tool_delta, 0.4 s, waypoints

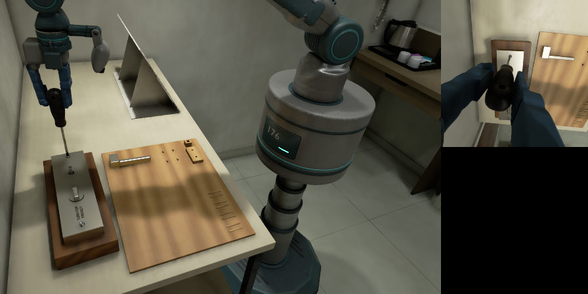R -342 414 694, -1 100 -4, 97 2 22, 31. Base. Camera 658, 7 59 80, 99 -11 0

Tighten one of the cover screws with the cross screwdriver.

R498501504501498523491 B500500500
